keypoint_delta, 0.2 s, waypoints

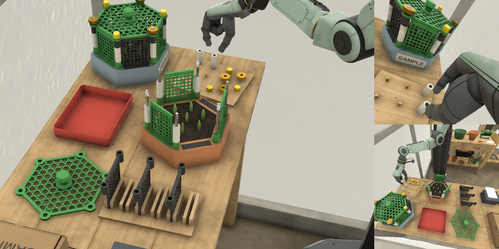R 111 940 1425, -11 99 -6, -80 -5 60, 14, tips 19 33 149, 21 79 150, 8 53 89, -13 48 80. Camera 1038, 2 67 75, 100 -3 0

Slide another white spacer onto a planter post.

R500507497496500505503501500t500500500i500500500m500500500r500500500
